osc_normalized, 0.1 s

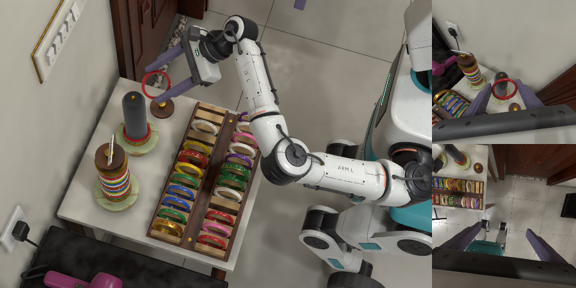R 408 -109 397, 0 0 -100, 0 -100 0, 128. L 671 195 251, 64 33 -69, 60 -78 17, 70. Base. Camera 337 941 1531, 10 -45 -89, -94 -33 6

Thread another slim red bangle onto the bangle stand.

[0.000, 0.000, 0.000, 0.000, 0.000, 0.000, -1.00, 0.066, 0.053, -0.015, 0.112, -0.067, -0.084, 0.05, 0.000, 0.000, 0.000]
